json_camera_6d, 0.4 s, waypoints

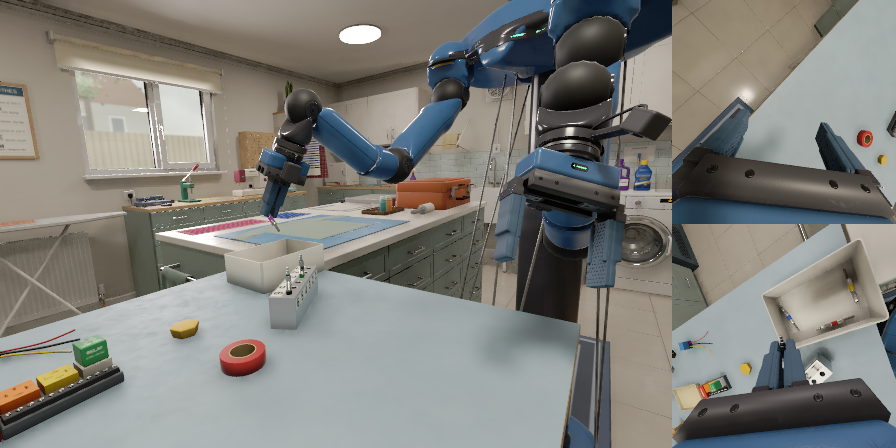R -143 -29 713, -35 91 20, 76 15 64, 9. L 239 43 365, -28 93 -23, -96 -27 6, 94. Camera 256, -4 -99 -17
{"right": {"position": [-0.143, -0.029, 0.713], "rotation": [-0.551, -0.377, 0.745, 0.758, 0.149, 0.636], "gripper": 0.009}, "left": {"position": [0.239, 0.043, 0.365], "rotation": [0.010, -0.240, -0.971, -0.960, -0.273, 0.058], "gripper": 0.094}}

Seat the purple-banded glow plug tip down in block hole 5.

{"right": {"position": [-0.120, -0.025, 0.662], "rotation": [-0.598, -0.650, 0.468, 0.485, 0.172, 0.858], "gripper": 0.000}, "left": {"position": [0.239, 0.043, 0.365], "rotation": [0.010, -0.240, -0.971, -0.960, -0.274, 0.058], "gripper": 0.094}}
